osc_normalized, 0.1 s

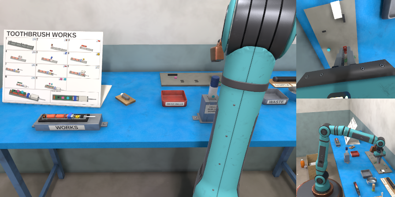R 655 -230 58, 0 0 -100, -100 -8 0, 10. Camera -250 168 460, 85 1 -53, 1 -100 0

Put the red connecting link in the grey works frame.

[-0.068, 0.129, 0.019, 0.001, 0.001, -0.007, 0.99]
